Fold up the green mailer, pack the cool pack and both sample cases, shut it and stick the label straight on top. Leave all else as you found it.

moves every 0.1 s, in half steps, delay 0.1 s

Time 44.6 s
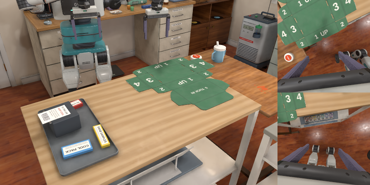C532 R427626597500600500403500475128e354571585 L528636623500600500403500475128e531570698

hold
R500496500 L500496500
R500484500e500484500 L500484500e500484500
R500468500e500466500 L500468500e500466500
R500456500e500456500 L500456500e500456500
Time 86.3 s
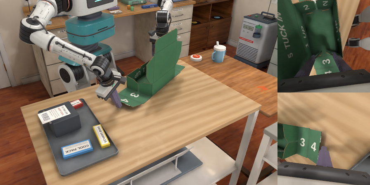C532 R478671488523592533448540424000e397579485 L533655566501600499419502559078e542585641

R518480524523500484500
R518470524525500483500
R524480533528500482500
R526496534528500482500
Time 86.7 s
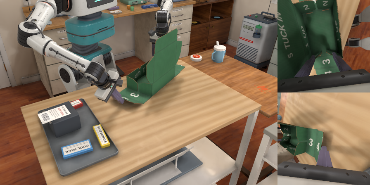C532 R482666494534580549455560434000e395582485 L533655566501600499419502559078e541585641

R525506531523500484500
R521508527513500491520e512516503
R516492523503500499500e505492498
R513470515493500506540
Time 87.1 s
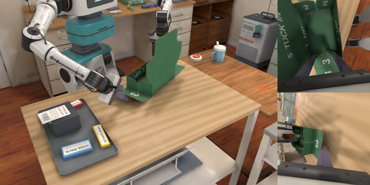C532 R486666500540572557460570441000e396585486 L533655566501600499419502559078e541585641

R516460518487500509540
R519458526487500509540
R533458544490498508536
R537468554490500508500
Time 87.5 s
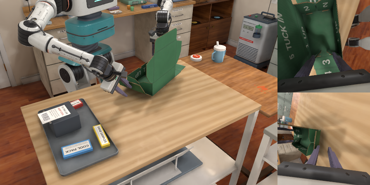C532 R489656505534579550455561434050e397578485 L533655567501600500419501559078e541585641

R537480552
R536494552e535492501
R534502546
R530504540499498502500
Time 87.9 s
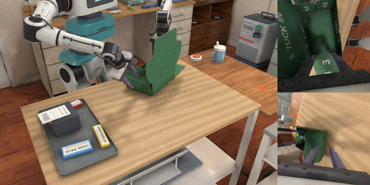C532 R497652516533581548454558433050e403576485 L533655567501600500419501559078e541584641

R523512532496498505500
R520520529490500507500
R520530529477500516500
R522532530466500526500e593460518
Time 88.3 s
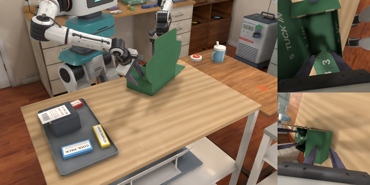C532 R502655523528587541451550428050e412574486 L533655567501600500419501559078e541585641

R515532520466500526500
R506532507470500522500
R501530498471500520500
R498530495471500520488
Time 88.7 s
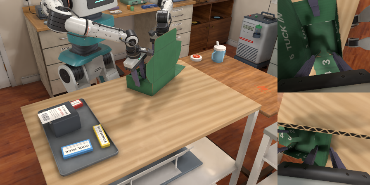C532 R504661526513597519445523420050e429567491 L533655567501600500419501559079e542585641

R496536489470500522500
R494540484470500522485
R495536487475500515500
R496526489485500509465
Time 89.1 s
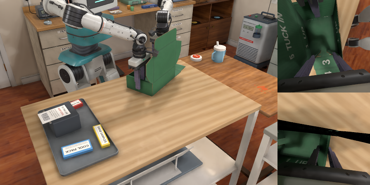C532 R503668524499600499444499417035e441567499 L533655567501600500419501559079e542585641

R497512492497500501500
R499504493506500496500
R498502495
R495500491
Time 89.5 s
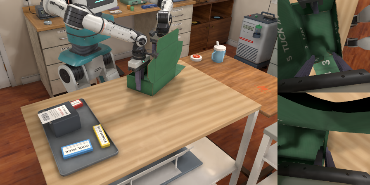C532 R502668523500600500444500417009e440568497 L532656567499600501419499559078e541585641

R495498491
R495496491
hold
hold
